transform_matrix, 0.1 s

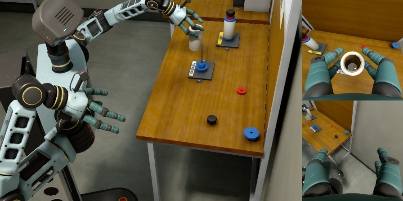R 182 -282 447, 77 15 -62, 27 -96 11, 112, tips 19 -66 131, 19 66 131, -19 66 131, -19 -66 131. L 585 303 277, 75 -18 -63, -23 -97 1, 42, tips 19 29 131, 19 -29 131, -19 -34 132, -19 33 131. Base. Camera 220 -1033 1156, 8 73 -68, 98 -17 -7
right matrix: 0.573 0.267 0.775 0.182 0.249 -0.957 0.146 -0.282 0.781 0.109 -0.615 0.447; gripper: 0.112; thumb: 0.019 -0.066 0.131; index: 0.019 0.066 0.131; middle: -0.019 0.066 0.131; ring: -0.019 -0.066 0.131
left matrix: 0.618 -0.226 0.753 0.585 -0.139 -0.974 -0.178 0.303 0.774 0.005 -0.633 0.277; gripper: 0.042; thumb: 0.019 0.029 0.131; index: 0.019 -0.029 0.131; middle: -0.019 -0.034 0.132; ring: -0.019 0.033 0.131
base: 0.000 0.000 0.000

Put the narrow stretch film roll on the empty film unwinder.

right matrix: 0.573 0.267 0.775 0.182 0.249 -0.957 0.147 -0.282 0.781 0.109 -0.615 0.447
left matrix: 0.630 -0.076 0.773 0.620 -0.050 -0.997 -0.056 0.339 0.775 -0.003 -0.632 0.277; middle: -0.019 -0.014 0.128; ring: -0.019 0.015 0.128
